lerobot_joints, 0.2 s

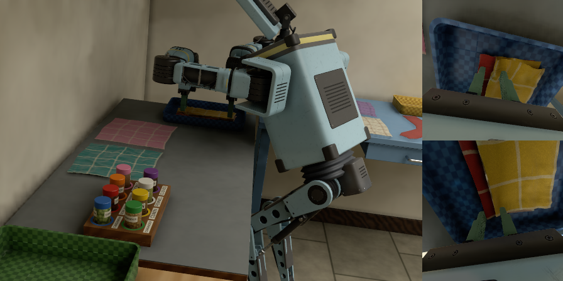R joints 126 14 -97 122 -89 83 -105, 341 -4 44, -1 0 -100, 54 -84 0, 30. L joints 123 28 -94 99 -90 86 -78, 515 101 45, 1 0 -100, 52 -86 0, 30. Torso joints 337. Base. Camera -843 1789 720, 54 -76 -35, -79 -61 11
{"right_j1.pos": 125.9, "right_j2.pos": 13.9, "right_j3.pos": -96.7, "right_j4.pos": 121.7, "right_j5.pos": -89.2, "right_j6.pos": 83.0, "right_j7.pos": -104.9, "right_grip.pos": 27, "left_j1.pos": 122.9, "left_j2.pos": 27.8, "left_j3.pos": -94.1, "left_j4.pos": 98.9, "left_j5.pos": -90.3, "left_j6.pos": 86.2, "left_j7.pos": -77.8, "left_grip.pos": 27, "t1.pos": 337.1, "forward.pos": 0.0, "left.pos": 0.0, "turn_left.pos": 0.0}

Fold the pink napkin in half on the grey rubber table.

{"right_j1.pos": 127.6, "right_j2.pos": 14.0, "right_j3.pos": -94.4, "right_j4.pos": 121.6, "right_j5.pos": -86.4, "right_j6.pos": 84.4, "right_j7.pos": -105.2, "right_grip.pos": 30, "left_j1.pos": 124.4, "left_j2.pos": 28.0, "left_j3.pos": -92.9, "left_j4.pos": 99.2, "left_j5.pos": -88.7, "left_j6.pos": 87.9, "left_j7.pos": -77.7, "left_grip.pos": 27, "t1.pos": 337.1, "forward.pos": -0.1, "left.pos": 0.1, "turn_left.pos": 0.0}
